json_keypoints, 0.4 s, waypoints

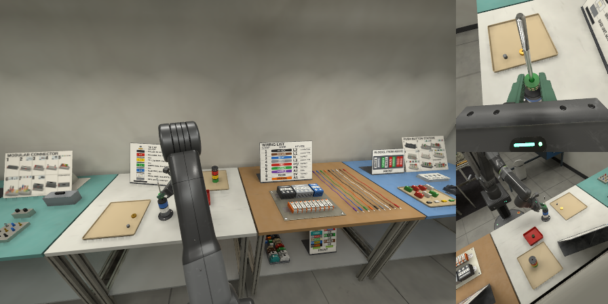R 611 277 955, 18 74 -64, 97 -23 0, 24. Camera -76 -10 1528, 89 -11 -44, -12 -99 0
{"arm": {"points": [589.9, 188.1, 1032.2, 589.9, 282.4, 954.7, 632.9, 272.2, 954.9]}}

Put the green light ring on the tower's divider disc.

{"arm": {"points": [589.0, 188.0, 1011.5, 600.8, 279.4, 934.0, 620.3, 274.8, 934.1]}}
